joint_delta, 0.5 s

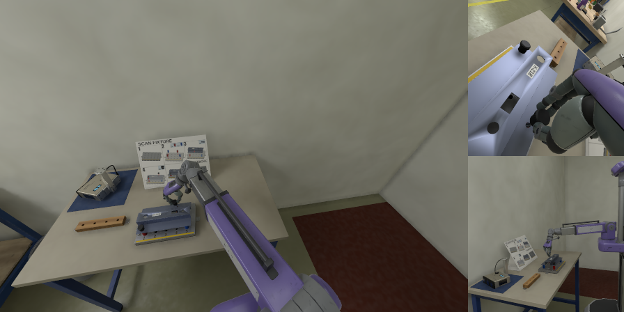R joints -17 87 120 35 -73 -72, 621 294 116, 0 0 -100, 12 99 0, 17, tips 15 32 121, 24 64 123, 5 64 122, -8 29 64, -17 31 56. Torso joints 709. Base. Head -16 39. Camera 38 148 840, 74 -22 -63, -28 -96 0

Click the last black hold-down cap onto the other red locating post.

R502486503504505493485t504529487i497481494m500485493r500500499l500500501 B500500500
